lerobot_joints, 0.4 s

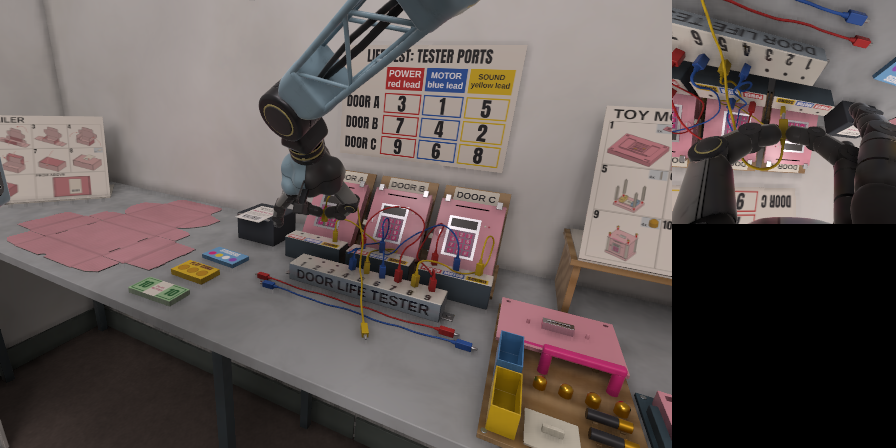R joints 7 77 68 116 -125 45 -20, 564 538 154, 31 51 -80, -85 52 -1, 4, tips 0 -16 158, 30 94 176, 0 12 161, -30 95 176. Torso joints 589. Base. Camera 375 -188 402, 27 90 -34, 96 -27 5
{"j1.pos": 6.7, "j2.pos": 76.6, "j3.pos": 68.5, "j4.pos": 116.0, "j5.pos": -125.0, "j6.pos": 45.5, "j7.pos": -20.0, "grip.pos": 3, "thumb_x.pos": 0.0, "thumb_y.pos": -15.5, "thumb_z.pos": 157.9, "index_x.pos": 30.3, "index_y.pos": 94.0, "index_z.pos": 176.4, "middle_x.pos": 0.0, "middle_y.pos": 12.1, "middle_z.pos": 160.8, "ring_x.pos": -30.3, "ring_y.pos": 94.6, "ring_z.pos": 176.0, "t1.pos": 588.9, "forward.pos": 0.0, "left.pos": 0.0, "turn_left.pos": 0.0}

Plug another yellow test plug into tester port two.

{"j1.pos": 2.6, "j2.pos": 70.6, "j3.pos": 68.0, "j4.pos": 110.4, "j5.pos": -102.7, "j6.pos": 46.4, "j7.pos": -33.0, "grip.pos": 0, "thumb_x.pos": 0.0, "thumb_y.pos": -0.5, "thumb_z.pos": 147.9, "index_x.pos": 30.3, "index_y.pos": 93.7, "index_z.pos": 177.0, "middle_x.pos": 0.0, "middle_y.pos": -12.4, "middle_z.pos": 143.8, "ring_x.pos": -30.3, "ring_y.pos": 94.8, "ring_z.pos": 176.0, "t1.pos": 588.7, "forward.pos": -0.1, "left.pos": 0.1, "turn_left.pos": 0.0}
